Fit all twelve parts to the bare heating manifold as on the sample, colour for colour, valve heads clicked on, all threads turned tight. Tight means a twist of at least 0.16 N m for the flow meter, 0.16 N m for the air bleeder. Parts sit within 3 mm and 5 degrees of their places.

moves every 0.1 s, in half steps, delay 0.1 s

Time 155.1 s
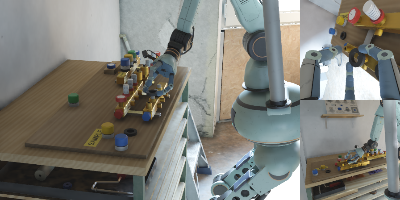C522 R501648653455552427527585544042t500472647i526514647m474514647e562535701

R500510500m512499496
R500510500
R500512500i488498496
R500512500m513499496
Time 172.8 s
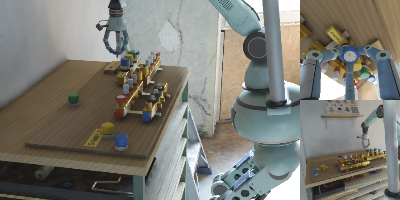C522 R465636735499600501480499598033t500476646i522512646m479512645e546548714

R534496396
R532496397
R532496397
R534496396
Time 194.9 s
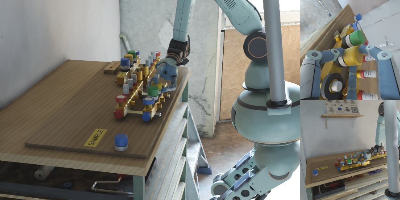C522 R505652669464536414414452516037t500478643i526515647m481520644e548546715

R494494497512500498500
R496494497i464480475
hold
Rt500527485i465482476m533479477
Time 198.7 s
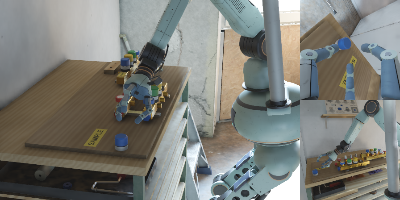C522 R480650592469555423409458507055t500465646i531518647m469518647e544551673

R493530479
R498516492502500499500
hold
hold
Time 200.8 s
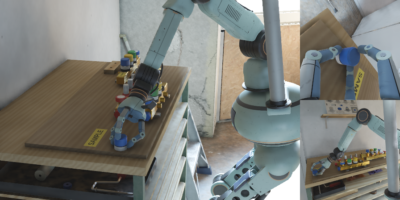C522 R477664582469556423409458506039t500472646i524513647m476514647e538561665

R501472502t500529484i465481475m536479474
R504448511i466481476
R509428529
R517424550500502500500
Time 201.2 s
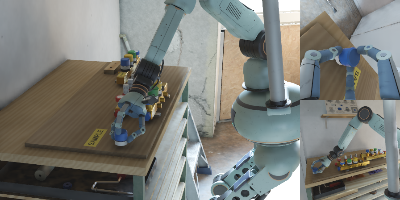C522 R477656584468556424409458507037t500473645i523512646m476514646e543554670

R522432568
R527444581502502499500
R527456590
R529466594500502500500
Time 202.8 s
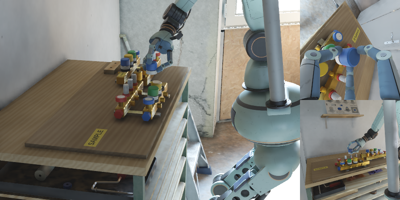C522 R501627661464556426410458512037t500473645i522512646m476514646e582528702

R527534590501502497500
R522556572499502498500
R514572549
R508570527
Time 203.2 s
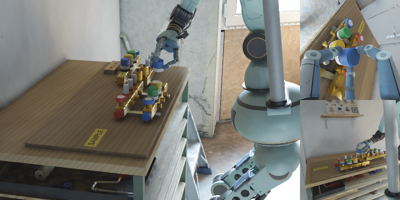C522 R507634679463556426410458514037t500473645i522512646m476514646e578529706

R504554511502502499500
R502534503
R500514500
hold
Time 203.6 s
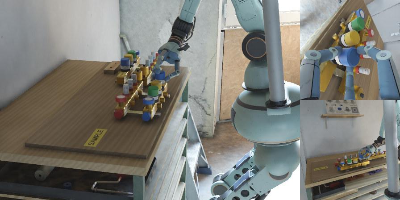C522 R508646683462556427410459515037t500473645i522512646m476514646e568534711

hold
R497500499501500502500
R495500498500500504500
R497504499i466482477
R500508500
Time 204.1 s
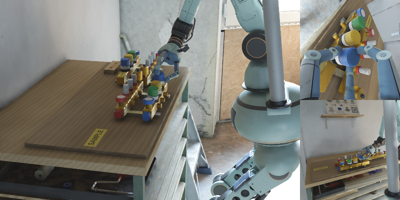C522 R507646683461556427411457514037t500473645i522512646m476514646e567534712

R500516500498500501500
R500522500493500504500
R499524503488500507500
R501524502486500508500
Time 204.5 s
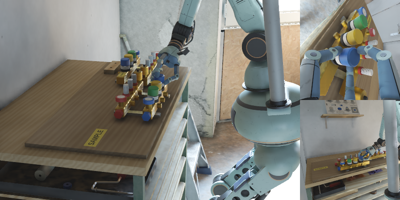C522 R507649683460554425412456515037t500474645i522513646m476514646e563536714

R497526499486502508500t500527486i465480476m534475474
R497526499486500508500i463480474m534477475
R497520499491500505500
hold
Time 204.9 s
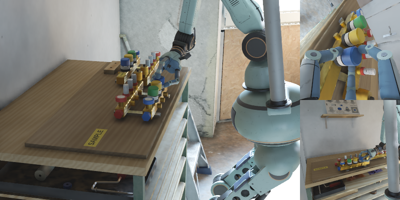C522 R508652683457543420414453521037t500476644i525514647m480518645e555542720

R494508497507500496500
R494498497515500494500
R494494497513500495500
R495494498508500498500
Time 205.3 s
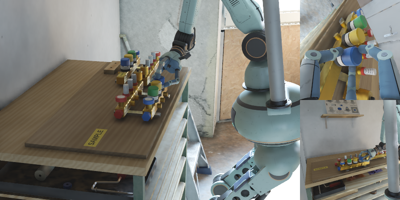C522 R508652683458546422413454519037t500476644i525513646m480518645e557540718

R496496500504500500500i464481476m533477476
R497496499
hold
hold
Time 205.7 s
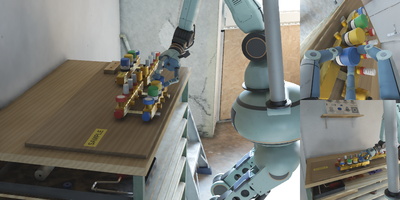C522 R508651683459550424412455518037t500474645i524512646m478515645e559538716

R500500500500500500500
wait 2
Rt500528486i465481477m534479476
Rt500524488i469484481m530482480
Rt500511496i486493494m514492494
R497498499501498502500t500499500i501500500m499500500
R497498499501496502500t500497500i502501500m498501500
R497498499500496500500t500496500i503502500m497502500
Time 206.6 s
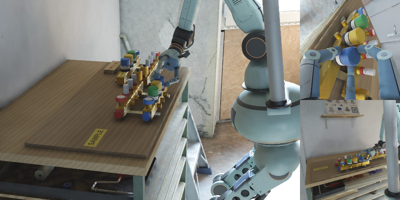C522 R508651683460550423412455516041t500472645i525513647m477516646e559538716

R497500499500496500500
hold
R502488503500498500500
R505470509t500497500i504503500m496502500
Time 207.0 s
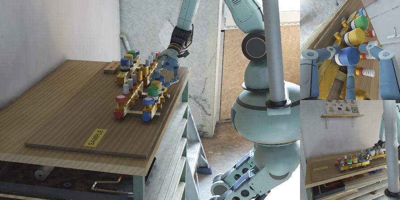C522 R507650683462550422412455514046t500469645i528514646m474518646e559539716

R509446516t500495501i505504500m494502500
R513428523t500495501
R519418533500502500500t500497501m496500501
R523418542t500498501i501501500
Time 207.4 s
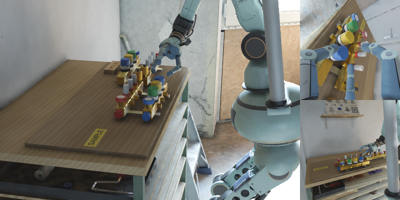C522 R509638687462550422412455514057t500464646i532518647m469520646e569533713

R524424544498502501500
R520434539498502501500i500501500
R517448530500502500500
R512464521499502498500
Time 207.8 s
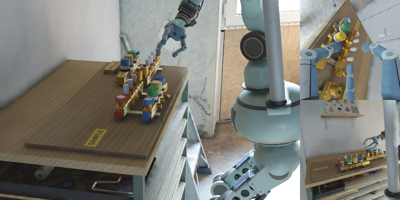C522 R514622696460550423412454516059t500462647i533519647m467519647e583528706

R505480513
hold
hold
hold
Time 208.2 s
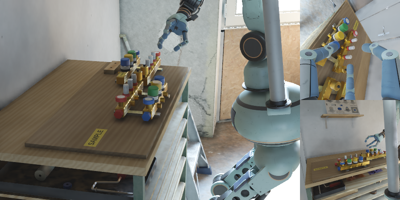C522 R516618699460550423412455517059t500462647i533519647m467519647e587527704

hold
hold
hold
hold
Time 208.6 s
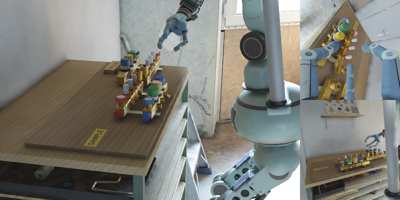C522 R515618698460550423412455517059t500462647i533519647m467519647e586527704

hold
hold
hold
hold
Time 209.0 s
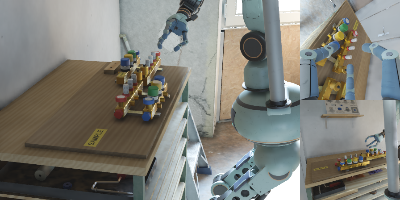C522 R515618698460550423412455517059t500462647i532519647m467519647e586527704

done
